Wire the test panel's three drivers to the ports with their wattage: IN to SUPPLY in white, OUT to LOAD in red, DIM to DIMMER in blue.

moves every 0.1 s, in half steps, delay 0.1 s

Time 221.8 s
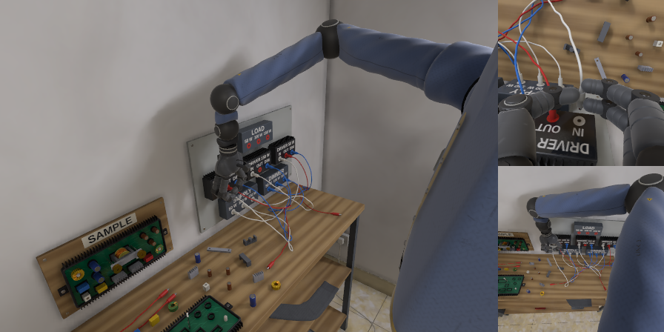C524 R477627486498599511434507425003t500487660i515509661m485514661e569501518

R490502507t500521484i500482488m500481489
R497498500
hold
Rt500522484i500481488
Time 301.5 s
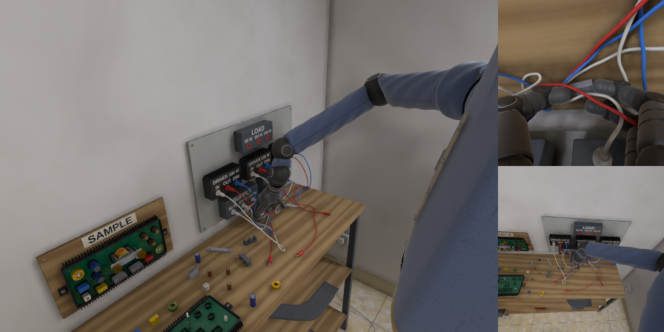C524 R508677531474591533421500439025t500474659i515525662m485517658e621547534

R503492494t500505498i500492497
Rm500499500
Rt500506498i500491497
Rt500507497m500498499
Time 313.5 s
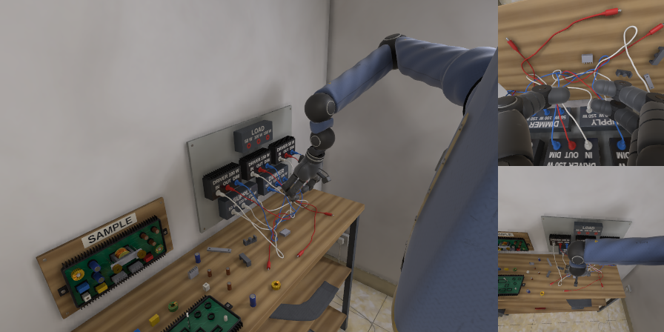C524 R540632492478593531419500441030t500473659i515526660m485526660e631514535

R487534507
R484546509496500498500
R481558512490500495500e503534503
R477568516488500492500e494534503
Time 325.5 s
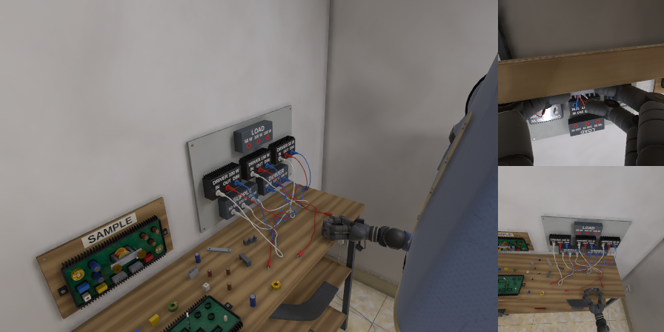C524 R569675506414505551449483416024t500474659i515525661m485517658e695588505

hold
hold
hold
hold
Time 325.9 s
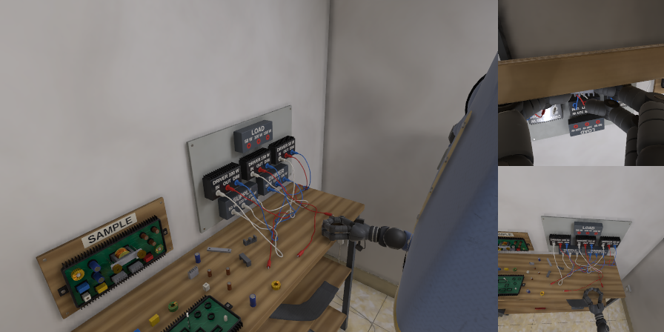C524 R569675506414505551449483416024t500474659i515525661m485517658e694588505

hold
Rt500504498i500494498
Rt500501500i500499500
Rt500499500i500501500m500501500
Rt500497500i500503500m500503500
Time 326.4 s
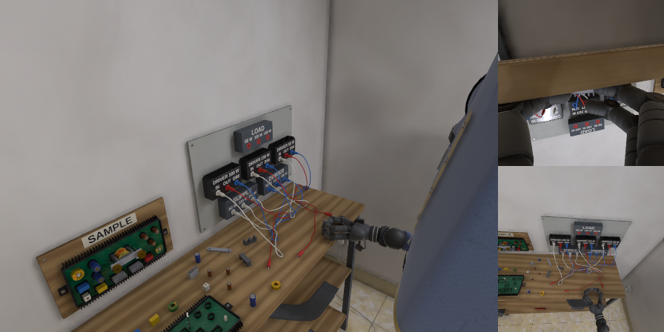C524 R569675506414505551449483416024t500474659i515525661m485517658e694588505

Rt500496500i500504500m500504500
Rt500494500i500506500m500510501
Rt500493499i500507499m500514501
Ri500505499m500512501
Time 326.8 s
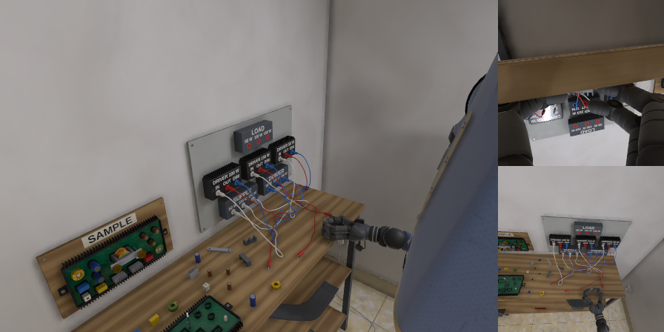C524 R569675506414505551449483416035t500469659i515530661m485523659e694588505

Rt500497500
Rm500503501
hold
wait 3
R502494496
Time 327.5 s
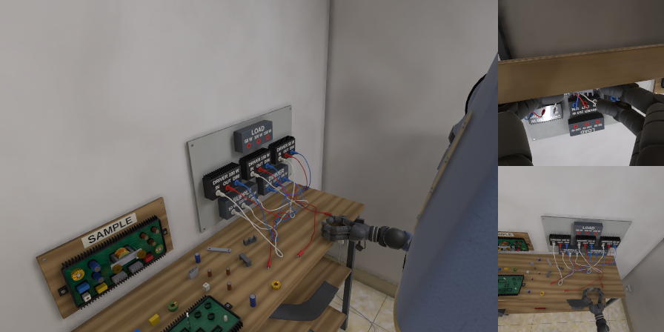C524 R569675506414505551449483416046t500465659i515534660m485533660e694588505

R507488493
R515478489499500499500e527484494
R520466484495500494500e541464494
R522458480486504488500
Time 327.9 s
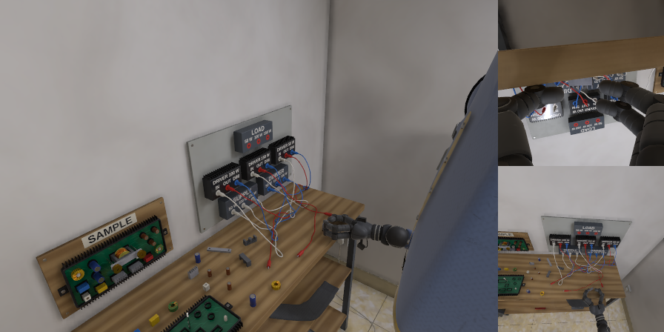C524 R571672505415507552448483416046t500465659i515534660m485533660e696586505

R518456484474508481500
R510460488463510475500
R506464489459510470500
R505466490459510467500
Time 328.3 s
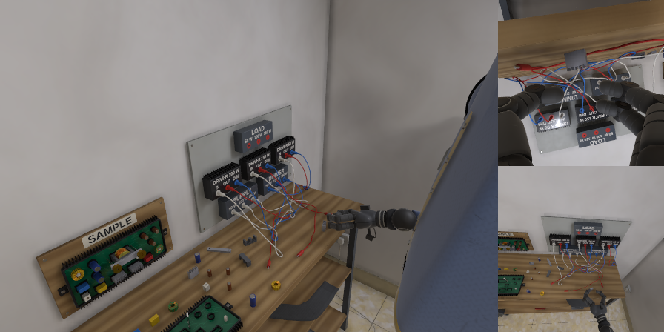C524 R574664502421531553440474425046t500465659i515534660m485533660e705571507

R505470493463508472500
R503472494466508475500
R502476496468506478500
R501478499474506481500
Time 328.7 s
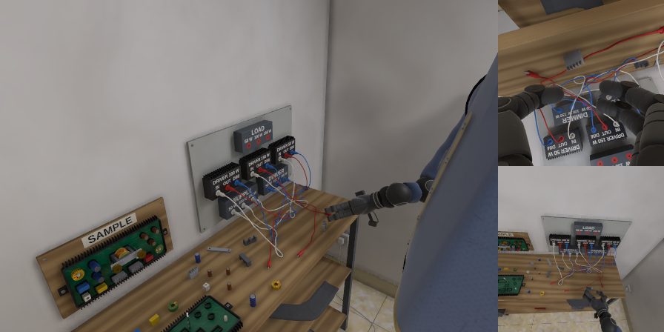C524 R575659500435561545428468438046t500465659i515534660m485533660e712545508

R500482500478504482500
R499482499478504482500
R499482499477504484500
R499482501478504485500
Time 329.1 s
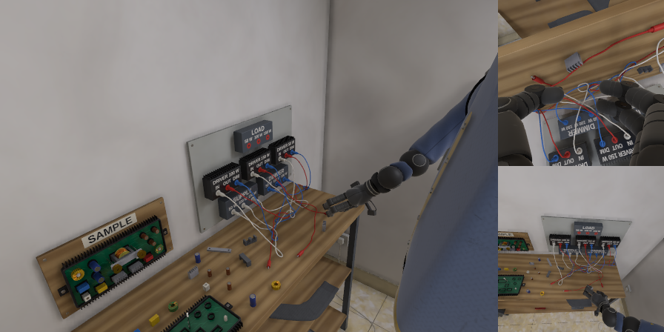C524 R575656500445575537422468447046t500465659i515534660m485533660e715536507

R497480503478504485500
R496478504481504485500
R496478504486504488500
R496486501
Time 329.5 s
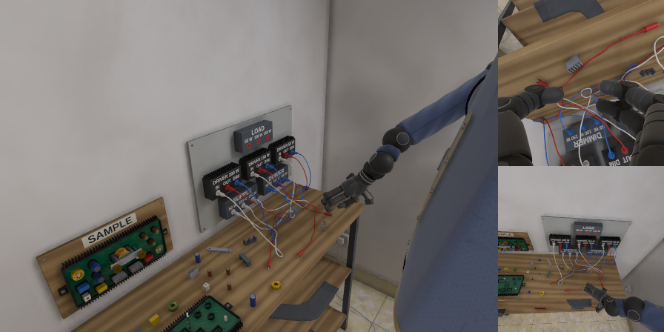C524 R575653501452583529418469452046t500465659i515534660m485533660e714534508

R496494498496502496500
hold
R499498499500500500500
R500498497
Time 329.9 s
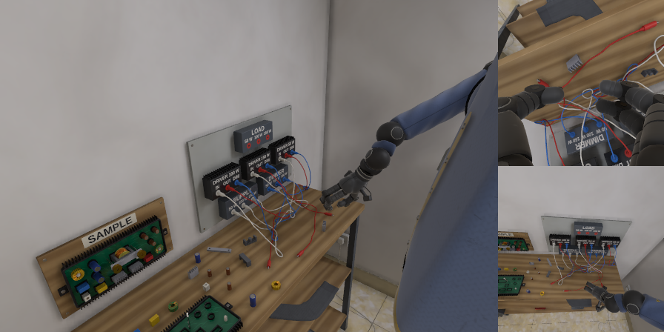C524 R575652501455585527416470454046t500465659i515534660m485533660e712535509

hold
hold
Rt500497504i500503504m500504504
Rt500484513i500518514m500519514
Rt500462520i500538519m500539519
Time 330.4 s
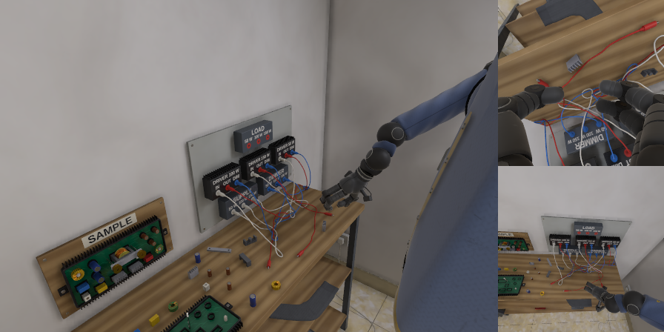C524 R575652501454585527417470454051t500463661i515536662m485536663e712535509

Rt500454514i500548513m500549513
Rt500462504i500533505m500533505
Rt500478498i500518499m500518499
Ri500508499m500507499
